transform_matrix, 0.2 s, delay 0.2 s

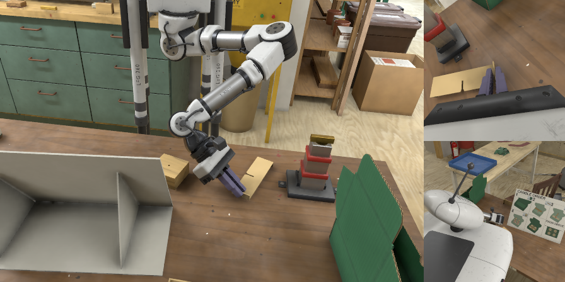R 743 119 20, 43 63 -64, 78 -62 -8, 8. Base. Camera 1371 -66 609, -82 14 -56, 14 99 5
matrix: 0.449 0.781 0.434 0.743 0.464 -0.619 0.634 0.119 0.764 -0.083 -0.640 0.020; gripper: 0.008
base: 0.000 0.000 0.000

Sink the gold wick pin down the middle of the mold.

matrix: 0.450 0.781 0.433 0.743 0.465 -0.619 0.633 0.119 0.763 -0.084 -0.641 0.022; gripper: 0.000
